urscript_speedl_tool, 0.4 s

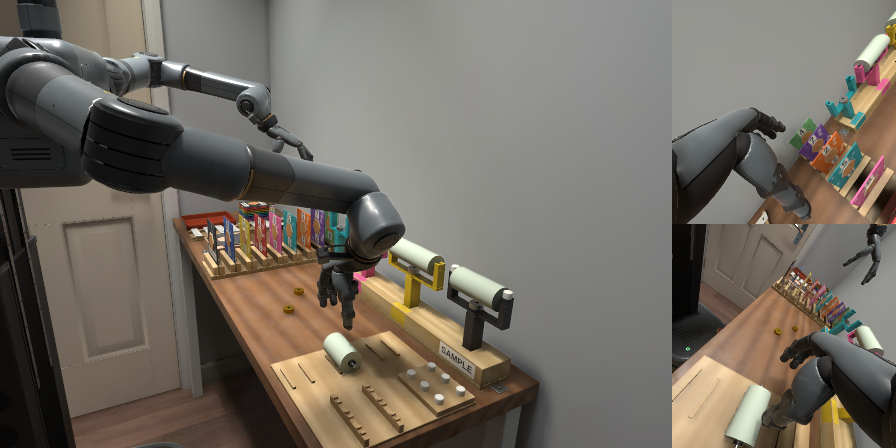R 10 387 725, 0 100 -1, -39 1 92, 74, tips 17 2 124, 28 92 125, 6 92 125, -13 40 67. L -135 224 1285, 0 100 0, -99 0 -16, 96, tips 17 13 122, 29 -106 123, 6 -107 125, -18 -107 121. Base. Camera 476, 0 29 96, 100 -2 0

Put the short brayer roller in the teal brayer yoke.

speedl(in_tool([0.003, -0.034, -0.010, 0.00, -0.01, 1.03]), a=5) # right
rq_move(56) # right
set_thumb([0.000, 0.000, 0.000]) # right
set_index([0.000, 0.000, 0.000]) # right
set_middle([0.000, 0.000, 0.000]) # right
set_ring([0.000, 0.000, 0.000]) # right
speedl(in_tool([0.000, 0.000, 0.000, 0.00, 0.00, 0.00]), a=5) # left
rq_move(0) # left
set_thumb([0.000, 0.000, 0.000]) # left
set_index([0.000, 0.000, 0.000]) # left
set_middle([0.000, 0.000, 0.000]) # left
set_ring([0.000, 0.000, 0.000]) # left
set_base([0.000, 0.000, 0.000])
